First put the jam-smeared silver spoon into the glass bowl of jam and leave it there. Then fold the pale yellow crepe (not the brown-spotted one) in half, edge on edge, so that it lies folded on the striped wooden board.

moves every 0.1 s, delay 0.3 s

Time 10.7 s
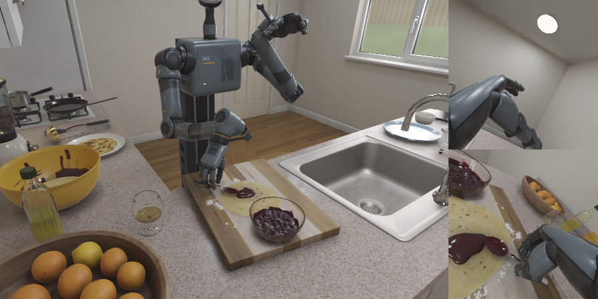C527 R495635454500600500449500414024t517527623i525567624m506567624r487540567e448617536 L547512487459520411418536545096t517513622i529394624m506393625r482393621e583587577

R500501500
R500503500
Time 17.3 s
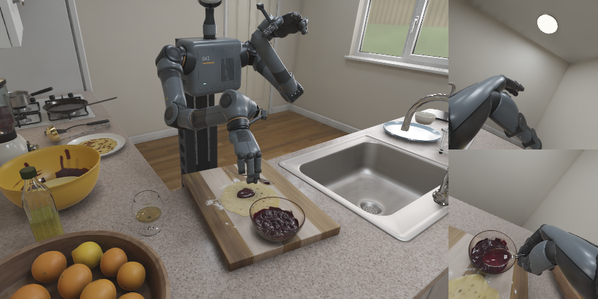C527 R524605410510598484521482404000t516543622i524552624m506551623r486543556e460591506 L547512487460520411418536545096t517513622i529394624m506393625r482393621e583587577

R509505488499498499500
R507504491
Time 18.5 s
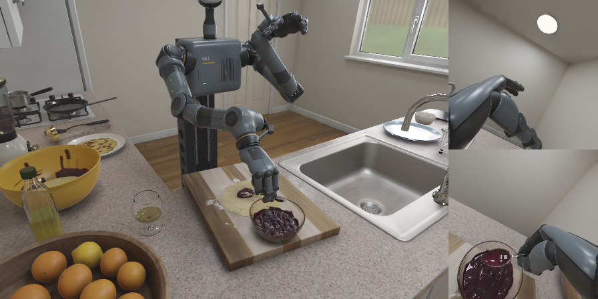C527 R532612399513597482530479407000t516543622i524552624m506551623r486543556e467584504 L547512487459520411418536545096t517513622i529394624m506393625r482393621e583587577

R500519500
R500516500
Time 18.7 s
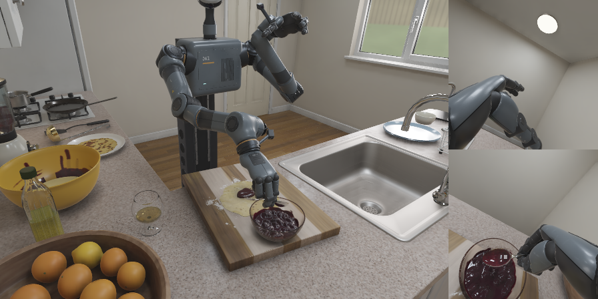C527 R532616399512597481531478407000t516543622i524552624m506551623r486543556e467585504 L547512487460520411418536545096t517513622i529394624m506393625r482393621e583587577

R501514500
R501512501
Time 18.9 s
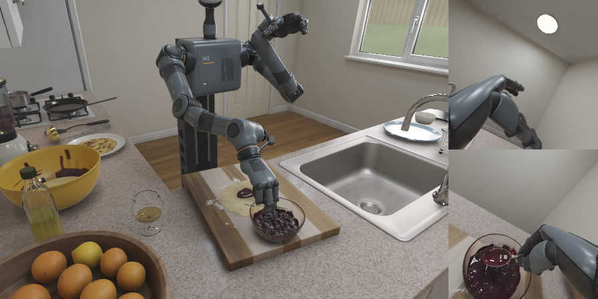C527 R532621399512597481530478407000t516543622i524552624m506551623r486543556e468586505 L547512487460520411418536545096t517513622i529394624m506393625r482393621e583587577

R500508501
R499506500
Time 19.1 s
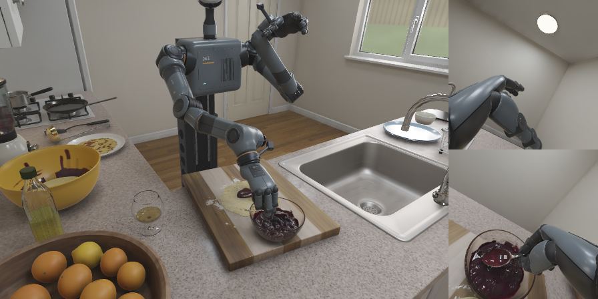C527 R532625399512597481531478407000t516543622i524552624m506551623r486543556e468586505 L547512487460520411418536545096t517513622i529394624m506393625r482393621e583587577

R500503500
hold
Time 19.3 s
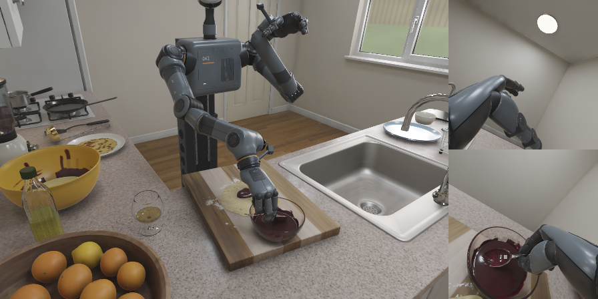C527 R532627400512597481531478407000t516543622i524552624m506551623r486543556e469586506 L547512487460520411418536545096t517513622i529394624m506393625r482393621e583587577

hold
hold
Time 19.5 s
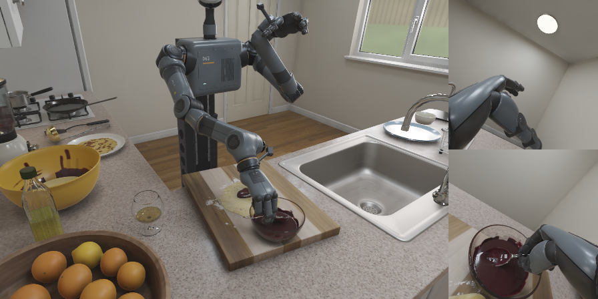C527 R532628399512597481530478407000t516543622i524552624m506551623r486543556e469586506 L547512487459520411418536545096t517513622i529394624m506393625r482393621e583587577

Rt501505498i500497499m500498499
Rt500499500i500500501m500499500
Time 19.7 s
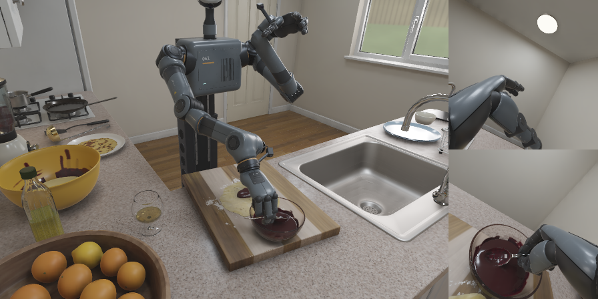C527 R532628399512597481530478407000t516543622i524552624m506551623r486543556e469586506 L547512487459520411418536545096t517513622i529394624m506393625r482393621e583587577

Ri500501500m500501500
Rt500499500i500501499m500502500
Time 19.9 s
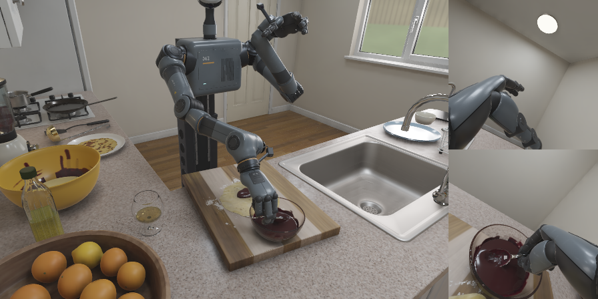C527 R532628399512597481530478407000t516543622i524552624m506551623r486543556e469586506 L547512487459520411418536545096t517513622i529394624m506393625r482393621e583587577

Rt500499500i500505500m500503500
Rt500496500i501506500m500506500r500499502
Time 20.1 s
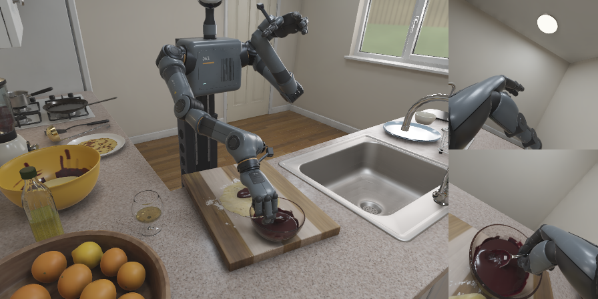C527 R532628399512597481530478407000t516541623i524553625m506551624r486543556e469586506 L547512487459520411418536545096t517513622i529394624m506393625r482393621e583587577

Rt500491501i501508500m500509501r500499505
Rt501491501m500508501r500497506
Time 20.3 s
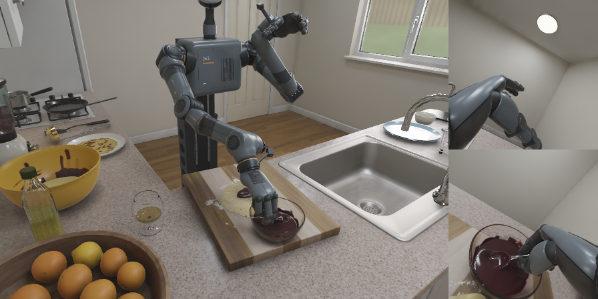C527 R532628399512597481530478407000t516541623i524554624m506552623r486543556e469586506 L547512487459520411418536545096t517513622i529394624m506393625r482393621e583587577

Rr500498506
Rm500502500r500499505
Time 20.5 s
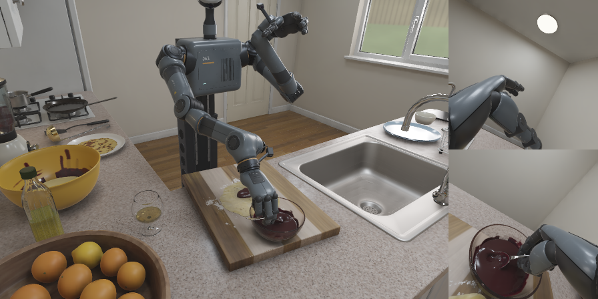C527 R532628399512597481530478407002t516539623i524558625m506556623r487542557e469586506 L547512487459520411418536545096t517513622i529394624m506393625r482393621e583587577

Rm500501500r500500504
hold
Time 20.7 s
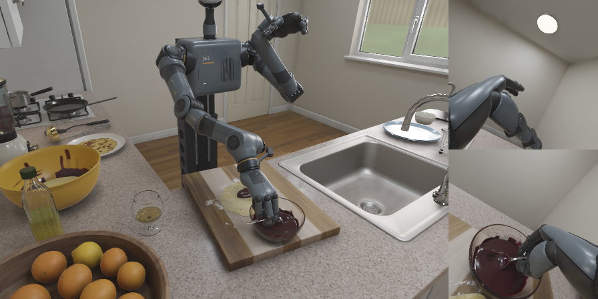C527 R532628399512597481530478407014t517532624i525562624m506562624r487540562e469586506 L547512487459520411418536545096t517513622i529394624m506393625r482393621e583587577

hold
hold
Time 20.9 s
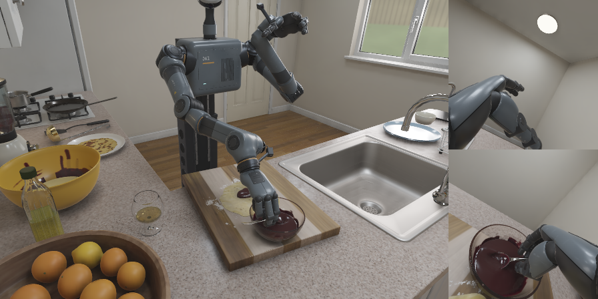C527 R532628399512597481530478407015t517531624i525562625m506562624r487540565e469586506 L547512487459520411418536545096t517513622i529394624m506393625r482393621e583587577

hold
R500492500
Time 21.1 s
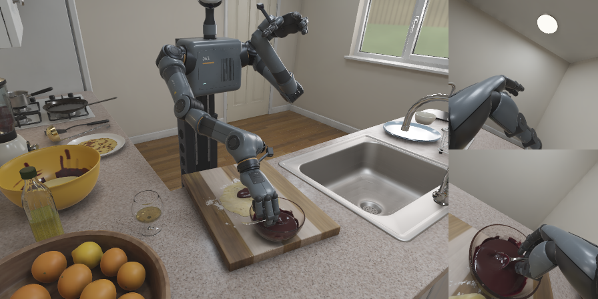C527 R532628399512597481530478407015t517531624i525562625m506563624r487540566e469586506 L547512487459520411418536545096t517513622i529394624m506393625r482393621e583587577

R500483501
R500473503498498500500
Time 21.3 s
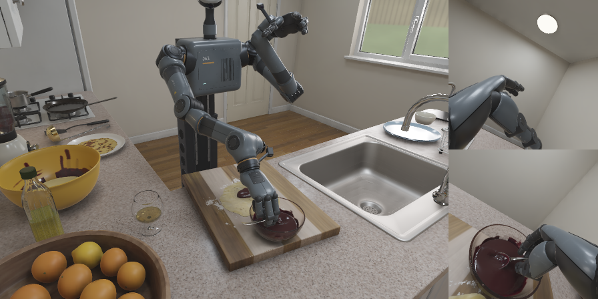C527 R532628399512597481530478407015t517531624i525562625m506563624r487540566e469586506 L547512487459520411418536545096t517513622i529394624m506393625r482393621e583587577

R500467506497495499500
R500466510494491498500e479510499
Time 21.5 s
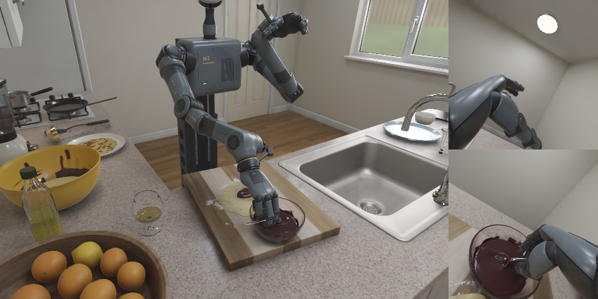C527 R532626399512597481530478407015t517531624i525563625m506563624r487540566e468586505 L547512487459520411418536545096t517513622i529394624m506393625r482393621e583587577

R500469513492488498500e475513501
R501480516491486498500e475516504
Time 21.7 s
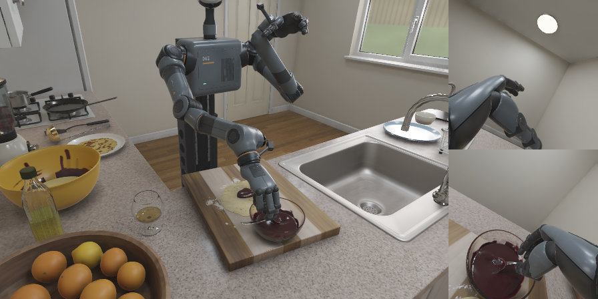C527 R533619400513597479533476408015t517531624i525563625m506563624r487540566e466588505 L547512487459520411418536545096t517513622i529394624m506393625r482393621e583587577

R501489516490486497500
R501496516490486497500
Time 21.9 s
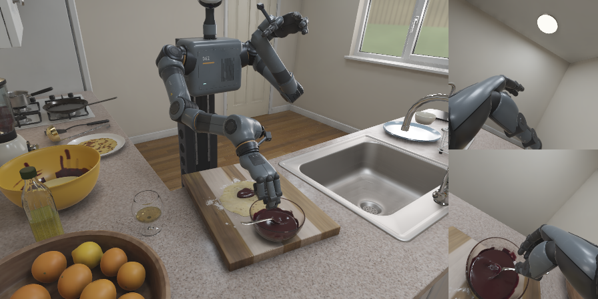C527 R533612403516596475539471413015t517531624i525563625m506563624r487540566e460590506 L547512487459520411418536545096t517513622i529394624m506393625r482393621e583587577

R501499516491485497500
R501502517492485498500
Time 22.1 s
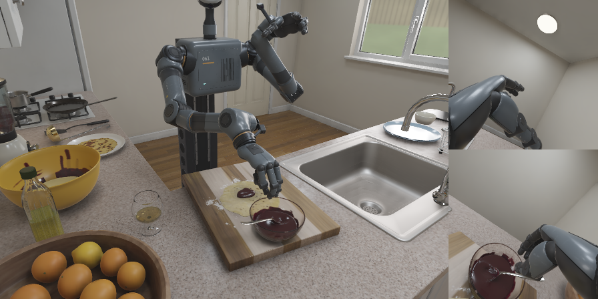C527 R533608406521593470547464420015t517531624i525563625m506563624r487540566e455594507 L546512487459520411418536545096t517513622i529394624m506393625r482393621e583587577

R501504518494484499500
R502507520496483500500
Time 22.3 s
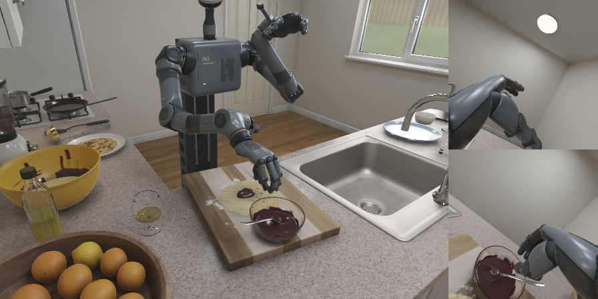C527 R534607410526590466555457428015t517531624i525563625m506563624r487540566e449597509 L547512487459520411418536545096t517513622i529394624m506393625r482393621e583587577

R502509521498483501500
R502511522500483502500
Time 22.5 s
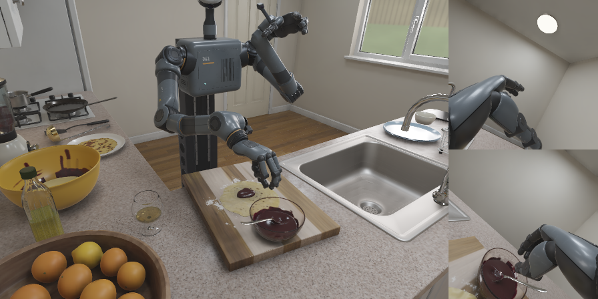C527 R534608413531588464562452438015t517531624i525563625m506563624r487540566e444599510 L547512487459520411418536545096t517513622i529394624m506393625r482393621e583587577

R502512522502483503500
R503513522503484505500
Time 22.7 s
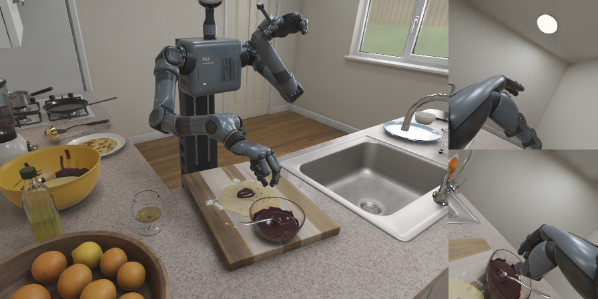C527 R535609418535587465570451448015t517531624i525563625m506563624r487540566e439598509 L546512487459520411418536545096t517513622i529394624m506393625r482393621e583587577

R503513521505485506500
R503512519505486505500
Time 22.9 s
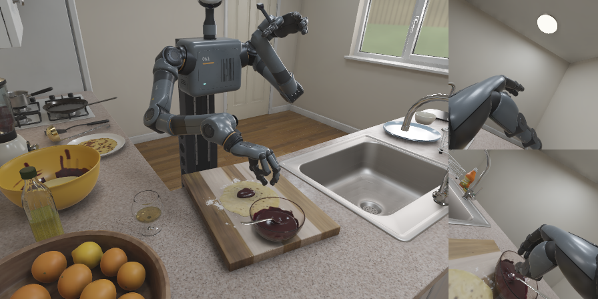C527 R535612423537588470577453457015t517531624i525563625m506563624r487540566e435596508 L546512487459520411418536545096t517513622i529394624m506393625r482393621e583587577

R503512517505487505500
R502511514505490505500
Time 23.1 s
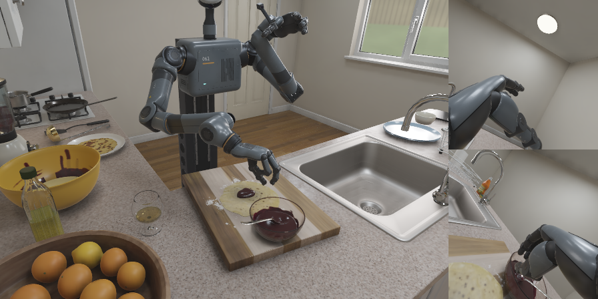C527 R536615428537590476583457465015t517531624i525563625m506563624r487540566e434594507 L546512487459520411418536545096t517513622i529394624m506393625r482393621e583587577

R502509512505492505500
R502507510504493504500
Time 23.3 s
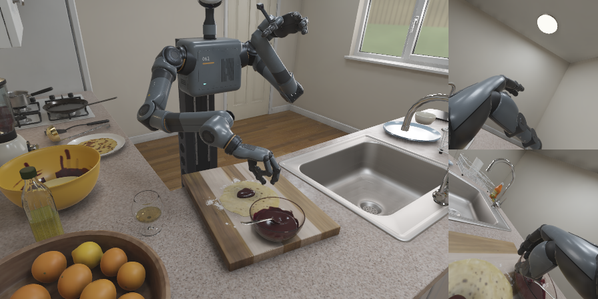C527 R537618433535592483588461473015t517531624i525563625m506563624r487540566e433592506 L547512487460520411418536545096t517513622i529394624m506393625r482393621e583587577

R501505507503495503500
R501502504
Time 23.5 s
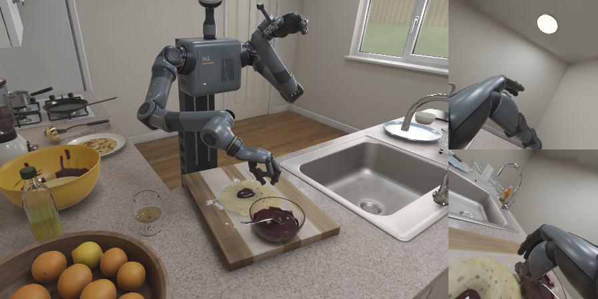C527 R537620436533594489591465478015t517531624i525563625m506563624r487540566e434591505 L547512487460520411418536545096t517513622i529394624m506393625r482393621e583587576

hold
hold
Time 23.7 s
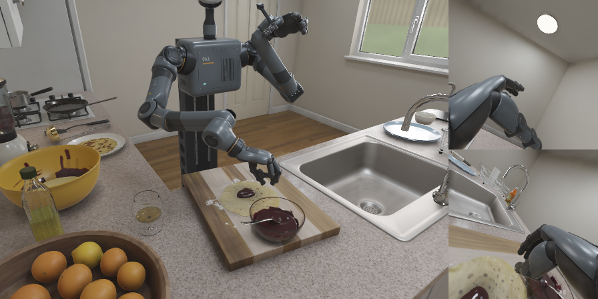C527 R537622438531595493593468482015t517531624i525563625m506563624r487540566e435591504 L547512487460520411418536545096t517513622i529394624m506393625r482393621e583587576

hold
Rt500499501i500503501
